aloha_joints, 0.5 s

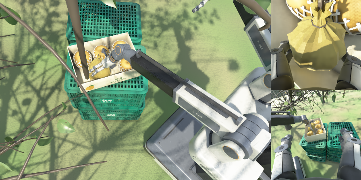R joints 33 89 147 70 -96 4, 629 -279 1047, 43 84 -34, 86 -49 -12, 126, tips 0 -75 146, 12 74 147, -12 74 147. L joints -3 71 262 -30 -56 97, 770 231 707, 31 40 -86, -10 -89 -45, 103, tips 0 59 145, 12 -64 147, -12 -57 147. Torso joints 633. Camera 285 604 1847, 20 -35 -91, -71 -70 12
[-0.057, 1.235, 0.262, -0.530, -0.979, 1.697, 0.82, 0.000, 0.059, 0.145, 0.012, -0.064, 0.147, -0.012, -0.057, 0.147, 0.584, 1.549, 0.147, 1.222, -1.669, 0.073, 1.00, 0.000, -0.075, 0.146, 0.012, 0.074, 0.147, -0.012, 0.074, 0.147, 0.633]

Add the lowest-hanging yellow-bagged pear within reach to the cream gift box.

[-0.055, 1.239, 0.259, -0.524, -0.978, 1.691, 0.85, 0.000, 0.063, 0.145, 0.012, -0.067, 0.147, -0.012, -0.060, 0.147, 0.585, 1.549, 0.147, 1.222, -1.669, 0.072, 1.00, 0.000, -0.075, 0.146, 0.012, 0.074, 0.147, -0.012, 0.074, 0.147, 0.633]
